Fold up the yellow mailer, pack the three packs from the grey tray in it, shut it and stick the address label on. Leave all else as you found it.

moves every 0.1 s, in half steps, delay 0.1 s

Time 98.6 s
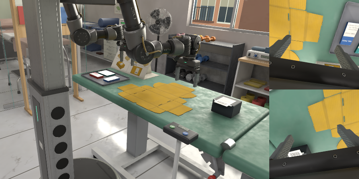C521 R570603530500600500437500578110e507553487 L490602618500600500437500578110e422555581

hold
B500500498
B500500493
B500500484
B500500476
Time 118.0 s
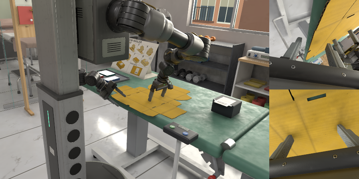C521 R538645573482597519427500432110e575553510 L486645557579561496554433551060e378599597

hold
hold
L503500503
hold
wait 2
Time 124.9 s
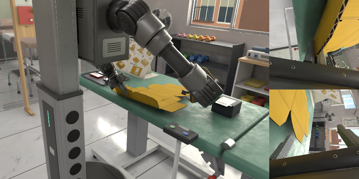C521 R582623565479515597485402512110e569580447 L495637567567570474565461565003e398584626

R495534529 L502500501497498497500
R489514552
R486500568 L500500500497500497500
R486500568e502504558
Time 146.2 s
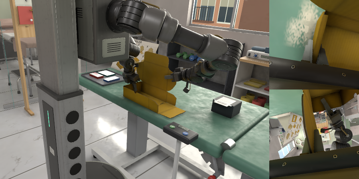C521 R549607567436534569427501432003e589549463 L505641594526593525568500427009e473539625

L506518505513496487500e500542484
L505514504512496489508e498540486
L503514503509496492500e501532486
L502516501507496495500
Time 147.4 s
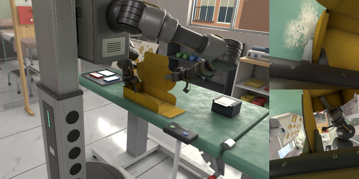C521 R549607567436534569427501432003e589549463 L505643595532590530569500427010e472545624

L503512503
L503504503
L503502503
hold
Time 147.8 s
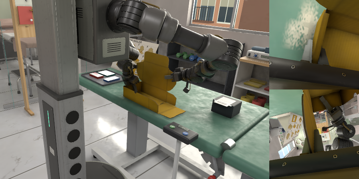C521 R549607567436534569427501432003e589549463 L505643595532589531569500428010e472545624

hold
hold
R501504496499498502526 L502506501507498495490
hold
R503504493 L502506501
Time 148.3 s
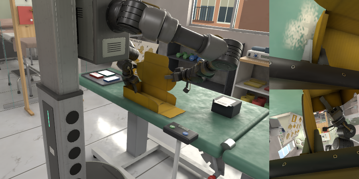C521 R549607567436534569427501432003e589549463 L505643595533589532569500428010e472545624

R510496490500500500500
R531484471
R553472447
R566464430
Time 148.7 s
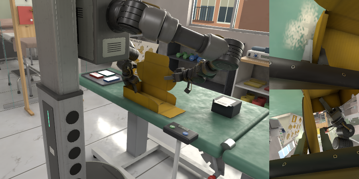C521 R552607564436534568427500431029e589547460 L505643595533589532569500427009e472545624

R565470429498498499522
R555496431493498492500
R540530435488500483540e504464470
R519564448485500477536e501482486
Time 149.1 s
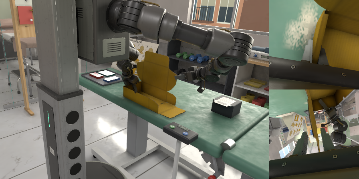C521 R564602549436537568427501431040e590540448 L505643595534589532569500427009e472545624

R500586462483498476540
R490600471482498475532
R487602482480500474527
R484600495482500475500
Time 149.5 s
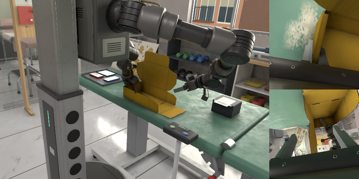C521 R566617540444554562428505431097e590539447 L505643595534589532569500427009e472545624

R483594502483500476500
R489562504488500483500
R496524502
R500504500
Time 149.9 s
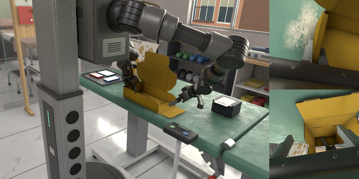C521 R563635540453569555429508430110e589545453 L505643595533589532569500427009e472545624

R500500500e502494504
hold
hold
hold
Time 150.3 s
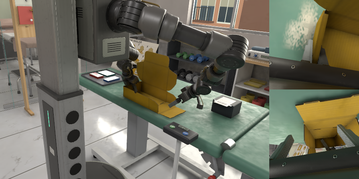C521 R563635540454570555429509430110e590544454 L505643595534589532569500427009e472545624

hold
R470506525500504500490
R439512543500508500470
R414510523500508500500
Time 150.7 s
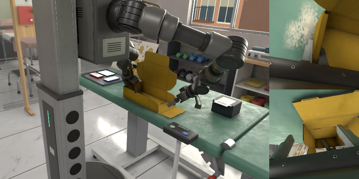C521 R559636543455569556428509431100e590545455 L505643595534589532569500427009e472545624

R413504494500504500477
R423500500e496514505
R436500528e497518536
R446500554e496520556
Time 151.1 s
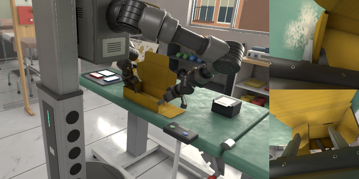C521 R543637545456569557426509433070e588550456 L506643595534588532568500427009e472545624

R453500552500500500505e494520552
R488498511e500502510
R530496463500500500520
R563498435
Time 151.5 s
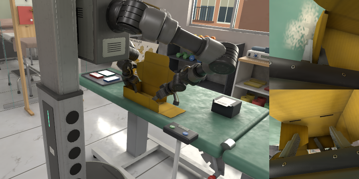C521 R537637551457570557426509433082e587553464 L505643595533589532569500428009e473545623

R565498429502498501521
R565498426
R552498426500500500500
R509498435e496480448
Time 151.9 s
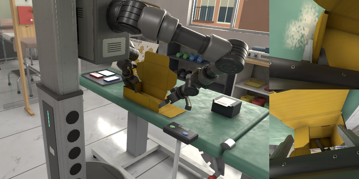C521 R550636536456569557427509433110e588548450 L505643595533589532569500428009e472545624

R462500451
R441500496
R450502539500500500475
R486502571
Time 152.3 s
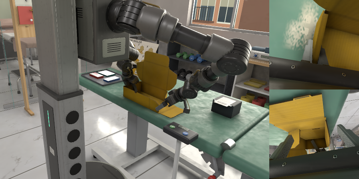C521 R544636530457569558426509433110e587546443 L505643595533588533569500428009e472545624

R516504579499500502460
R504502578
R471500571500500500468e500516570
R447500565e497520567
